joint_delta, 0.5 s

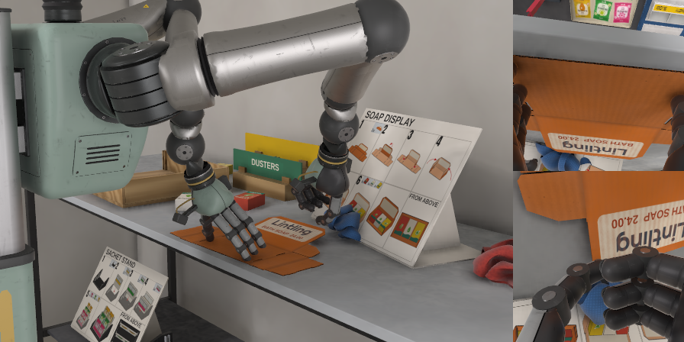R joints 109 38 -123 107 -40 7 67, 560 -94 65, 18 39 -90, -9 92 38, 0, tips 0 0 145, 23 11 108, 0 11 108, -23 11 108. L joints 113 -4 -124 130 -62 -24 130, 397 5 20, 42 -5 -91, 0 100 -6, 126, tips 0 78 144, 23 -78 145, 0 -74 147, -23 -74 147. Torso joints 681. Base. Camera -469 -1183 453, 61 77 -19, 79 -62 0

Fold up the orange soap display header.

R443432493334475655467500t500500500i500500500m500500500r500500500 L482498481493516474476493t500467508i500541508 T498 B500500500
